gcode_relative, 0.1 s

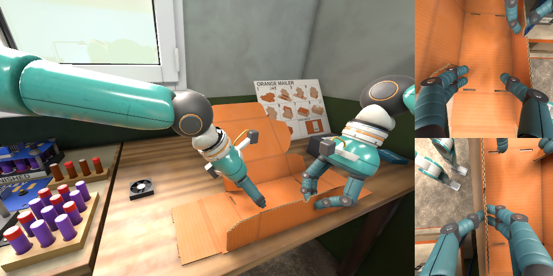R 493 -178 55, -17 32 -93, 88 48 1, 0, tips 0 -5 144, 12 9 146, -12 8 145. L 502 -36 58, 27 -50 -82, -88 -48 0, 58, tips 0 39 146, 12 -35 147, -12 -37 147. Base. Head 9 24. Camera 197 15 318, 90 15 -40, 16 -99 0

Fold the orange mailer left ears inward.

T2 G91 G1 X-8.6 Y13.3 Z0.9 A0.0 B0.0 C0.0 S57.8
T2 M100 (index) 0.0 -1.2 0.0
